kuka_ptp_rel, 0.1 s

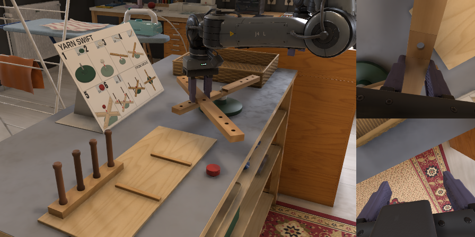R joints -13 -9 33 110 -9 -94 -24, 299 -400 145, 0 0 -100, 0 -100 0, 94. L joints -17 0 2 107 -23 -90 -12, 324 226 116, 0 0 -100, 55 84 0, 35. Torso joints 650. Base. Camera -276 1023 503, 59 -69 -42, -76 -65 0

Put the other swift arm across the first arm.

L: PTP_REL {A1 2.39, A2 0.71, A3 -4.73, A4 -1.65, A5 3.15, A6 -0.74, A7 5.45}
L: GRIP(0.0)
